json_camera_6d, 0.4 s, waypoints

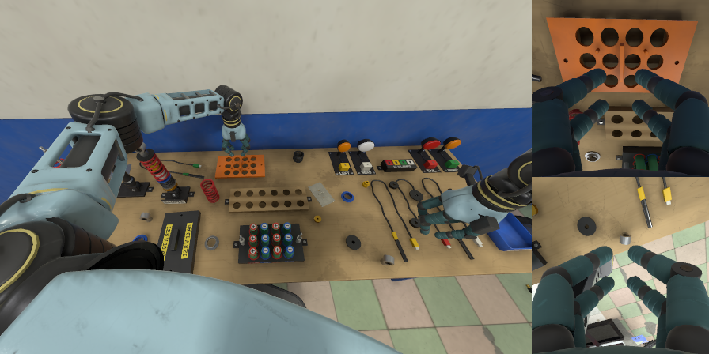R 392 114 418, 0 58 81, 94 27 -19, 14, tips 18 -15 131, 19 15 131, -19 15 131, -19 -14 131. L -115 -108 721, 0 59 81, 100 -3 3, 27, tips 18 21 131, 19 -22 131, -19 -21 131, -19 21 131. Base. Camera 1446, 0 -58 -81
{"right": {"position": [0.392, 0.114, 0.418], "rotation": [0.334, -0.767, 0.548, 0.942, 0.272, -0.194], "gripper": 0.014, "thumb": [0.018, -0.015, 0.131], "index": [0.019, 0.015, 0.131], "middle": [-0.019, 0.015, 0.131], "ring": [-0.019, -0.014, 0.131]}, "left": {"position": [-0.115, -0.108, 0.721], "rotation": [-0.043, -0.806, 0.590, 0.999, -0.034, 0.026], "gripper": 0.027, "thumb": [0.018, 0.021, 0.131], "index": [0.019, -0.022, 0.131], "middle": [-0.019, -0.021, 0.131], "ring": [-0.019, 0.021, 0.131]}, "base": [0.000, 0.000, 0.000]}

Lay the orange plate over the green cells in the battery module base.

{"right": {"position": [0.393, 0.114, 0.418], "rotation": [0.334, -0.766, 0.548, 0.942, 0.273, -0.194], "gripper": 0.015, "thumb": [0.018, -0.015, 0.131], "index": [0.019, 0.016, 0.132], "middle": [-0.019, 0.015, 0.131], "ring": [-0.019, -0.014, 0.131]}, "left": {"position": [-0.115, -0.074, 0.768], "rotation": [-0.030, -0.812, 0.583, 1.000, -0.025, 0.017], "gripper": 0.027, "thumb": [0.018, 0.021, 0.131], "index": [0.019, -0.022, 0.131], "middle": [-0.019, -0.021, 0.130], "ring": [-0.019, 0.021, 0.130]}, "base": [0.000, 0.000, 0.000]}
